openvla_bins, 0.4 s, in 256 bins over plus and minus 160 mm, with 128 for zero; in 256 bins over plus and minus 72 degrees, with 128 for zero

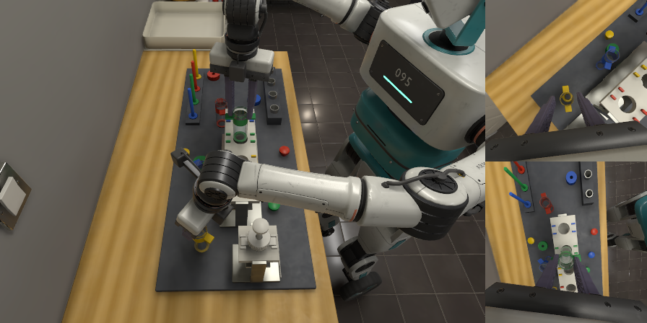R -5 -125 777, -2 62 79, 97 20 -13, 37. L -101 138 699, -27 45 85, 55 -66 52, 54. Base. Camera 777, 2 -61 -79

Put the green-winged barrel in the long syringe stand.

128 146 152 128 128 128 64 128 128 128 128 128 128 108 128 128 128
